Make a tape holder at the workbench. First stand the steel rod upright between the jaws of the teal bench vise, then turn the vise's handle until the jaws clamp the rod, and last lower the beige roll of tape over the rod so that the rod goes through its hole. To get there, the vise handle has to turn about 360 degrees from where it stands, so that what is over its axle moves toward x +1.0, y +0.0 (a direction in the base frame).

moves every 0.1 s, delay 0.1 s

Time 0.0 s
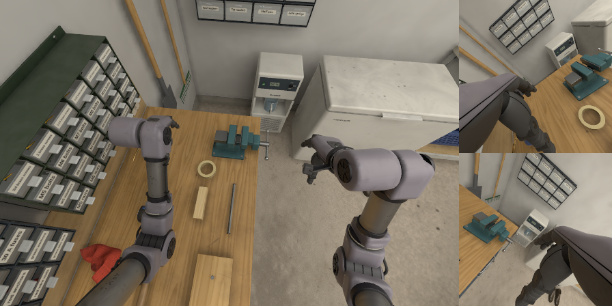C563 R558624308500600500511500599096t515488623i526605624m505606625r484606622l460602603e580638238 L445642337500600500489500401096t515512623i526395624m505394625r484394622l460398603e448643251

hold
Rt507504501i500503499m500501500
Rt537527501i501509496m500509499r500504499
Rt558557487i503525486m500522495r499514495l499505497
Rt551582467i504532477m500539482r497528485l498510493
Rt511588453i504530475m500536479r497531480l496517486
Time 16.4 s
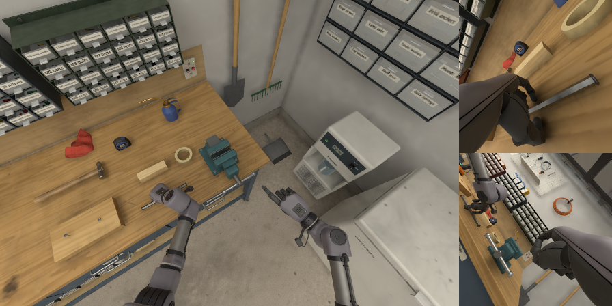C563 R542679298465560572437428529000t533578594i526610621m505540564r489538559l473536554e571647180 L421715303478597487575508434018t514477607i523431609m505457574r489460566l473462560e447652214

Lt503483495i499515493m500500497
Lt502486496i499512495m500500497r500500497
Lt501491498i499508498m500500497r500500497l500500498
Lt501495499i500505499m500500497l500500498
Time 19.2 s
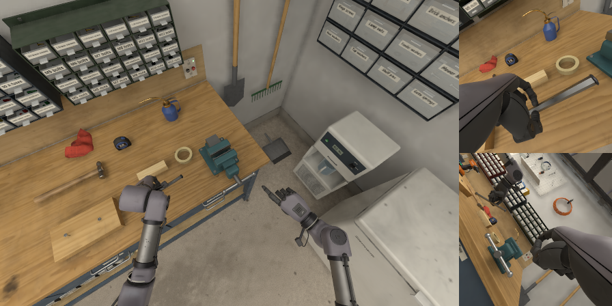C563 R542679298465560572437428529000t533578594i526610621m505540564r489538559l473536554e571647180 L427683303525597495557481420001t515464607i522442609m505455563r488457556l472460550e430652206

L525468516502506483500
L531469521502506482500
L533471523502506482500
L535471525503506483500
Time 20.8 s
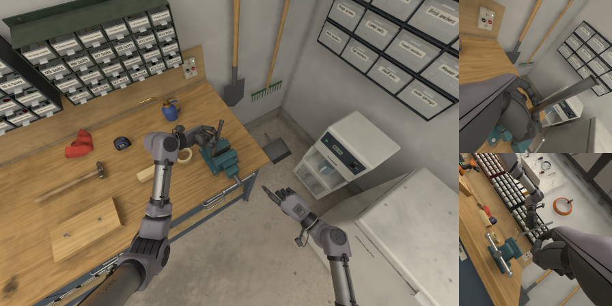C563 R542679298465560572437428529000t533578594i526610621m505540564r489538559l473536554e571647180 L488651342590538481494467406001t515464608i522442609m505455563r488457556l472460550e442644248

L506507509502502492500
L501505504501500496500
L500502501500500498500
hold
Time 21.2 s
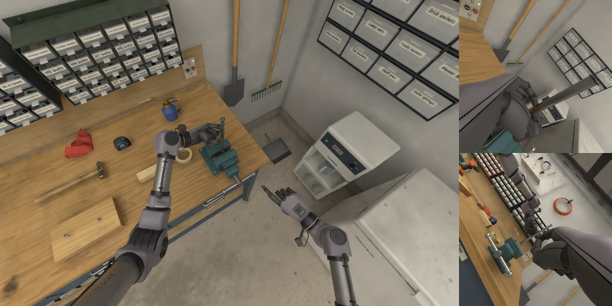C563 R542679298465560572437428529000t533578594i526610621m505540564r489538559l473536554e571647180 L492653347594526478486471405001t515464608i522442609m505455563r488457556l472460550e440642252

Lt504486494i499517488
hold
R499504503 L499500501
R497509506 L498501501501500499500
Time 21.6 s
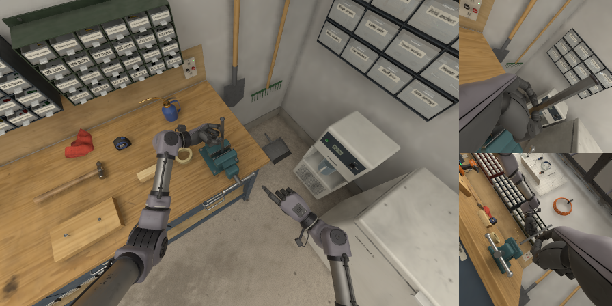C563 R542679298465560572437428529000t533578594i526610621m505540564r489538559l473536554e571647180 L492653347594526477485471405001t515464608i522442609m505455563r488457556l472460550e440642252

R493516511 L497503501503500497500
R491521514501501499500 L497506501503499497500
R491525518 L497509501502499498500
R491527519 L499510501501500499500
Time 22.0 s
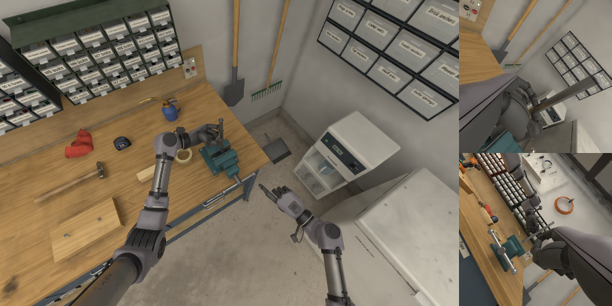C563 R540685302466559573437428529000t533578594i526610621m505540564r489538559l473536554e567649185 L491654347595523479485474405001t515465608i522442609m505455563r488457556l472460550e438642251

R490527519500500499500 L500512501
R490527518 L500512501
R490524518500501499500 L499514500
R491520517 L499515501
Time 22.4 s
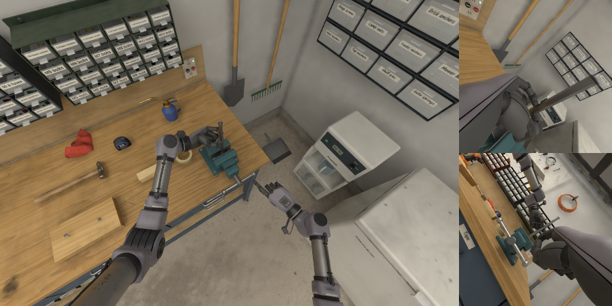C563 R536696310467559573436429528000t533578594i526610621m505540564r489538559l473536554e561651197 L491659347595523479485475404001t515465608i522442609m505455563r488457556l472460550e438642251

R491513516500500499500 L500515501
R492507515 L500513501
R493503515 L500510500
R493502513 L499507500
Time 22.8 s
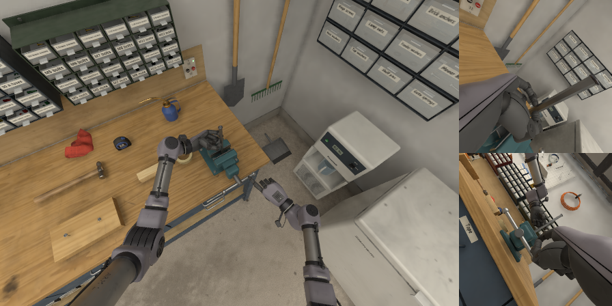C563 R532702317468559574435429528000t533578594i526610621m505540564r489538559l473536554e558651206 L491666347595522479485475404001t515465608i522442609m505455563r488457556l472460550e438642252

R495501510 L500505501
R497501506 L500503501500500500500
R499500503
hold
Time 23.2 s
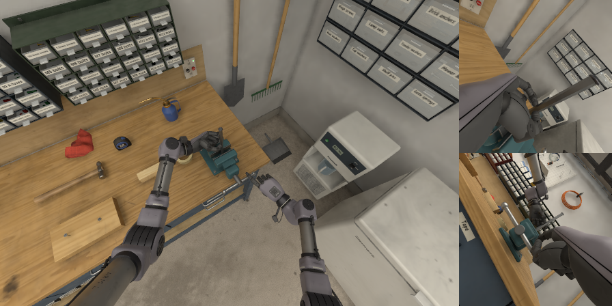C563 R530703321468559574435429528000t533578594i526610621m505540564r489538559l473536554e556651211 L491668348595522479485475404001t515465608i522442609m505455563r488457556l472460550e438641253

R500500500 L500500500
L500500500
R500501501
R503509502
R504518503
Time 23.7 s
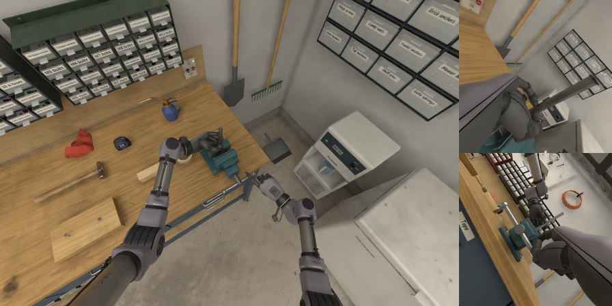C563 R529703322468559574435429529000t533578594i526610621m505540564r489538559l473536554e556651212 L490668347595522479485475404001t515465608i522442609m505455563r488457556l472460550e438641253

R502525502
R498529499 Li499517487
R492531495
R486528491i500498501
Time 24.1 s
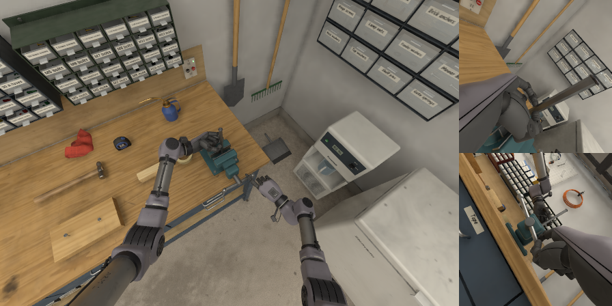C563 R530713322468559574435429528000t533578594i527612621m505540564r489538559l473536554e558648221 L490668348595522479485475404001t515465608i522442609m505455563r488457556l472460550e438641253

R479523488
R475516485i500497501
R472509483 L499500500
R472501483
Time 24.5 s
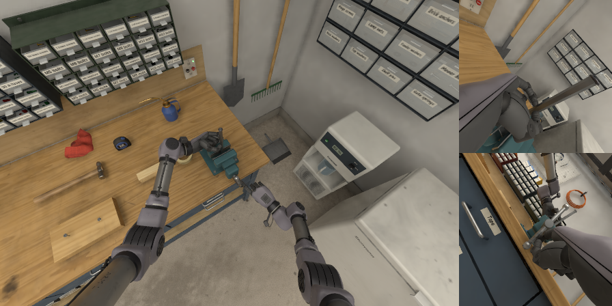C563 R522722318468559574436429528000t533578594i526610622m505540564r489538559l473536554e556646229 L491668348595522479485475404001t515465608i522442609m505455563r488457556l472460550e438641253

R472492484
R475484486i500502499
R480477490
R486472493i500503499 L500499501
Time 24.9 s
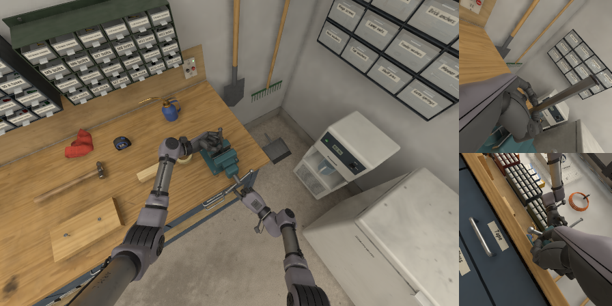C563 R511720311468560573435429529000t533578594i526607622m505540564r489538559l473536554e547651213 L490668348595522479484475404001t515465608i522442609m505455563r488457556l472460550e438641253

R493468497i500503499
R499468501i500504499
R506468506 L500500501
R512471509i500503499
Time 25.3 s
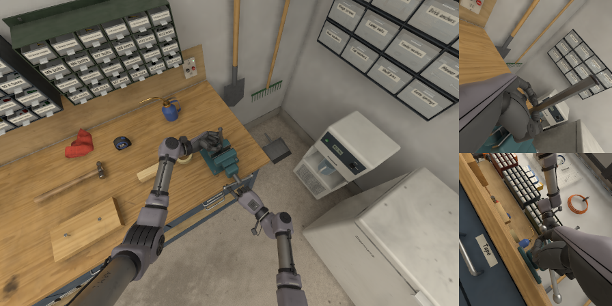C563 R507707309468560573435430529000t533578594i526609622m505540564r489538559l473536554e540652200 L490668348595522479484475404001t515465608i522442609m505455563r488457556l472460550e438641253

R518476513
R522483515
R525489518i500501499
R526497518
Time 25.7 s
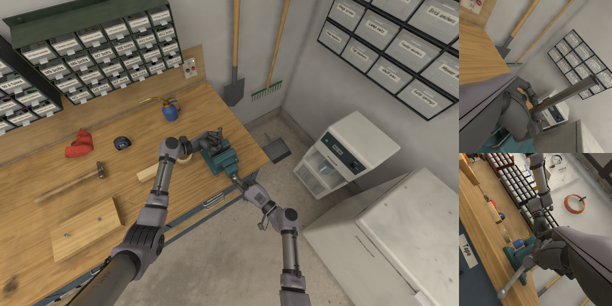C563 R514697314468560574435430529000t533578594i527612621m505540564r489538559l473536554e542652200 L490668348595522479485475404001t515465608i522442609m505455563r488457556l472460550e438641253

R526506517i500499500
R525513516
R521520513
R516526510
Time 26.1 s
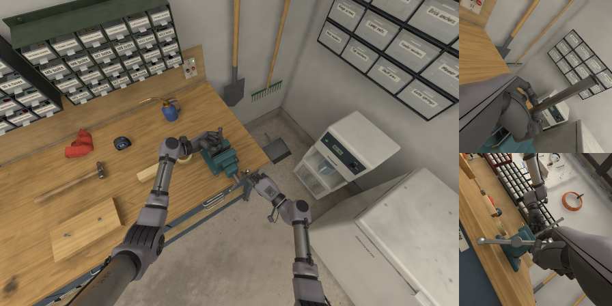C563 R525699321468559574435429528000t533578594i527613620m505540564r489538559l473536554e552651208 L490669348595522479485475404001t515465608i522442609m505455563r488457556l472460550e438641253

R510529507i500497501
R505528503
R500521500 L499499500
R499514499i500497502 Lt505486495i499517486
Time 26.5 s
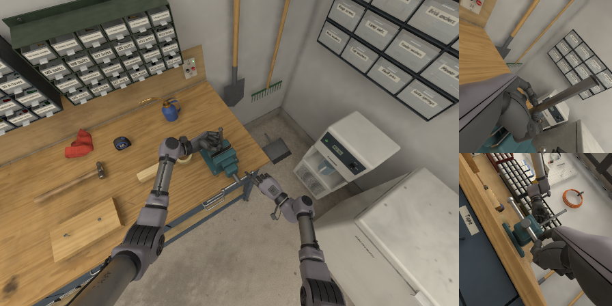C563 R530710324468559574435429528000t533578594i527612620m505540564r489538559l473536554e558649220 L490669348595522479485475404001t515465608i522442609m505455563r488457556l472460550e438641253

R499507499
Ri500496502
hold
hold
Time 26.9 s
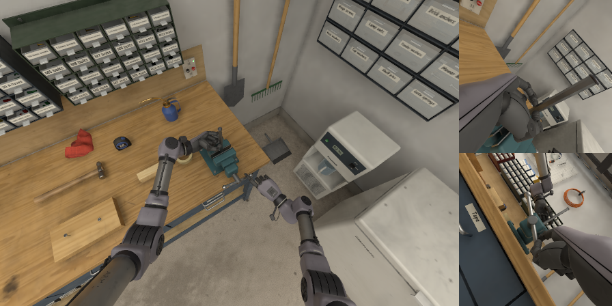C563 R529713324468559574435429528000t533578594i527612621m505540564r489538559l473536554e558647224 L490668348595522479485475404001t516464608i522442609m505455563r488457556l472460550e437641253

R499502499i500496501 L500500500t502493497i499510493
R499503499 Lt500500499i500501500
R499503499 L499500500t500501500i500499500
R500503499
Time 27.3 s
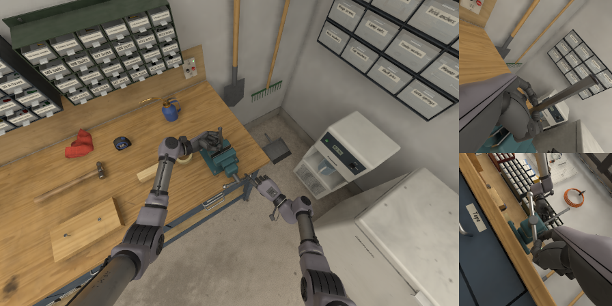C563 R529714324468559574435429529000t533578594i526610621m505540564r489538559l473536554e558647224 L490668348595522479484475404001t516465608i522442609m505455563r488457556l472460550e437641253

L496500501t500501500i500499499
R500503499 L493499502500500501500t500501500i500498500
L487496503501501503500t500506501i500495500m500500501
R499502499 L483495503503501506500t500509500i501492500m500501505r500502505l500501504
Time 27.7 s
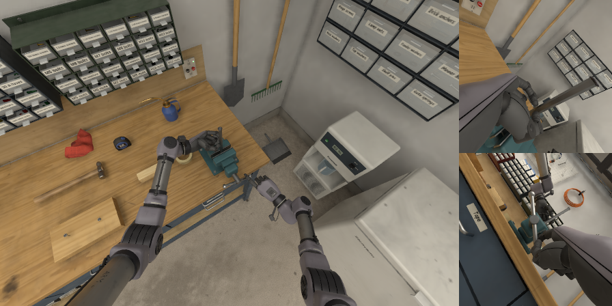C563 R529715324468559574436429529000t533578594i527611621m505540564r489538559l473536554e558647225 L488668349595523479485475404003t515466608i522441609m505455563r488457556l472460550e436641254

R499503498i500496502 L481493504505502510500t500511500i501490500m500502507r500503506
R499503498 L482493504505502513500t500511501i501489501m500502508r500502508l500501504
L480496504506503515500t500512502i501489502m500500506r500501506l500501504
R499503498 L477502503507503516500t500512506i501489506m500499504l500501504
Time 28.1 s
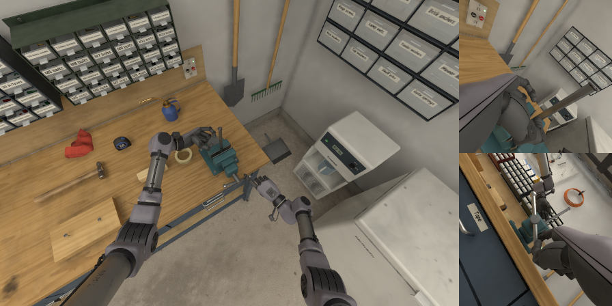C563 R529715324468559574436429529000t533578594i527611621m505540564r489538559l473536554e558647226 L481666350591536478485479403019t515477609i523430609m505457570r489460562l472461554e433640255

L474508504508503516500t500512509i501492508r500500502l500501504
R498503498500500499500i499494502 L470515504507503517500t500511512i501489513
R498503498 L468519503507503517500t500509510i501491510m500500501l500501501
L468519503507503517500t500510506i501491506
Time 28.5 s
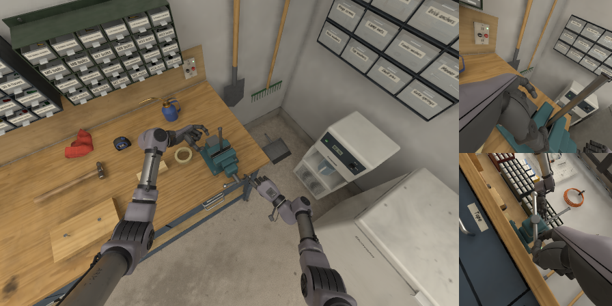C563 R529715324468559574436429529000t533578594i527611621m505540564r489538559l473536554e558647226 L469670352578559480485486402041t515493619i524416619m505456573r489460566l473462559e430639256

R499504498 L469519503507503517500t500509502i501489502
L468520504507503517500t500509500
R498504498 L468520503508504517500
R498504497i499494502 L469520503507503516500t500503500
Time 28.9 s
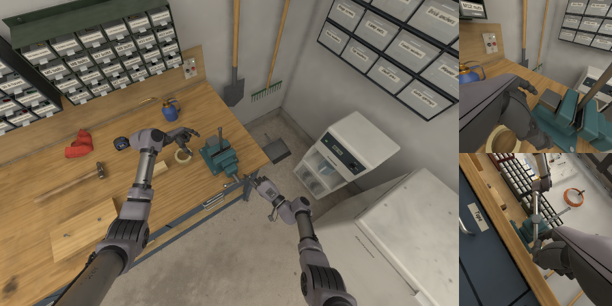C563 R528716324468559574436429529000t533578594i527611621m505540564r489538559l473536554e558646227 L455679354560578484483492402060t515504624i525402626m505456574r489460566l473463559e427638257

R498504497 L469520503507503516500
R498505497 L472518503507503515500
Ri499493502 L479513501505502512500
L486509500503501508500
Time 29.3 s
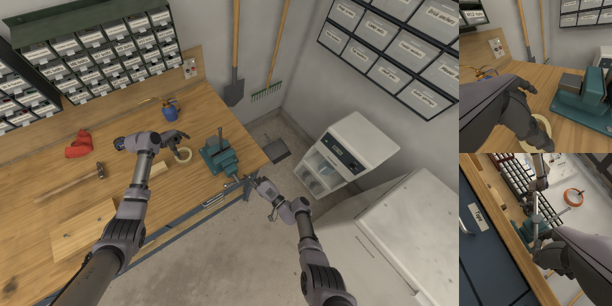C563 R528716324467559574436428529000t533578594i527611621m505540564r489538559l473536554e558646228 L441687356540591490479499402064t515507624i525401626m505456574r489460566l473463559e425638257

L493505500
Ri499493503
hold
hold
